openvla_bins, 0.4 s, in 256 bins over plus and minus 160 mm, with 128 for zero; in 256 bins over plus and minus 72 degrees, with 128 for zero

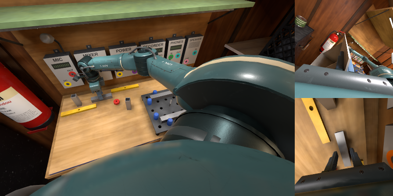R -277 -18 687, 0 67 75, -31 -71 63, 38. L -554 324 -101, -6 -74 67, 88 -36 -32, 3. Base. Head -49 48. Camera 550, 0 -67 -74

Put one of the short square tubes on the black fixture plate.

128 138 139 128 128 128 88 128 128 128 128 128 128 1 128 128 128 128 128
